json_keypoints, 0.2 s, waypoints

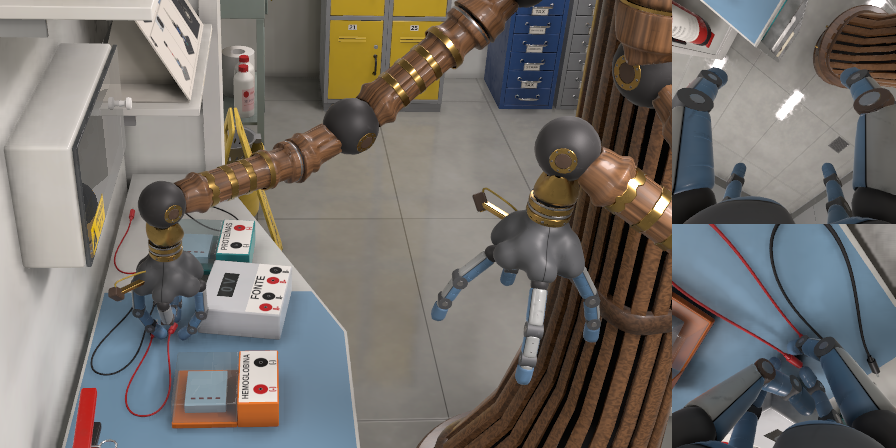R 823 -16 20, -1 -4 -100, -27 -96 4, 0, tips 0 34 121, 19 0 179, 2 46 178, -19 0 179. L 372 455 317, 9 -5 -99, -31 -95 2, 195, tips 0 110 179, 110 0 179, 0 -110 179, -110 0 179. Base. Camera 927 1428 1127, -24 -82 -52, -97 26 3
{"right": {"points": [824.0, -11.2, 140.3, 825.6, -6.0, 20.0, 820.2, -25.3, 20.7], "thumb": [0.0, 34.2, 120.7], "index": [19.4, 0.0, 179.0], "middle": [1.8, 46.2, 177.5], "ring": [-19.4, 0.0, 179.0]}, "left": {"points": [361.9, 461.3, 436.8, 338.6, 352.6, 320.1, 405.7, 557.2, 314.8], "thumb": [0.0, 109.8, 178.8], "index": [109.9, 0.0, 178.8], "middle": [0.0, -109.8, 178.8], "ring": [-109.8, 0.0, 178.8]}, "base": [0.0, 0.0, 0.000]}

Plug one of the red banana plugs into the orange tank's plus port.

{"right": {"points": [823.6, -11.0, 139.9, 825.2, -5.6, 19.6, 819.8, -24.8, 20.4], "thumb": [0.0, 34.2, 119.9], "index": [13.9, 0.0, 177.9], "middle": [-1.2, 41.2, 178.5], "ring": [-13.8, 0.0, 177.9]}, "left": {"points": [361.7, 461.3, 436.9, 338.5, 352.5, 320.2, 405.6, 557.1, 314.8]}}
